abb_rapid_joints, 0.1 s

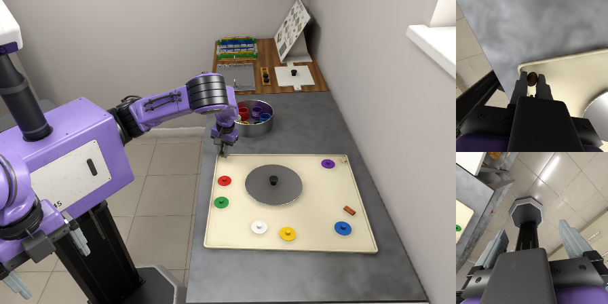R joints 148 39 64 106 97 115 -160, 401 -136 370, 0 0 -100, 0 -100 0, 94. L joints 119 12 -67 128 87 -54 -7, 140 542 43, -13 -3 -99, 96 24 -13, 19. Torso joints 782. Base. Camera 840 -132 857, -54 54 -64, 74 67 -6
T_ROB_R: MoveAbsJ [148.3,39.2,64.4,106.2,97.0,114.8,-159.9], vmax, fine, tool0;
T_ROB_R: g_MoveTo 94.0;
T_ROB_L: MoveAbsJ [119.5,12.4,-66.5,128.3,87.3,-54.0,-7.0], vmax, fine, tool0;
T_ROB_L: g_MoveTo 18.9;
Set_torso [781.7];
Set_base [0.0,0.0,0.0];

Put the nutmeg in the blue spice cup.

T_ROB_R: MoveAbsJ [148.4,39.0,64.5,106.0,97.0,115.0,-159.9], vmax, fine, tool0;
T_ROB_L: MoveAbsJ [122.8,10.3,-75.4,126.5,81.3,-62.0,-4.5], vmax, fine, tool0;
T_ROB_L: g_MoveTo 0.1;
Set_torso [780.4];
Set_base [0.0,-0.1,0.0];
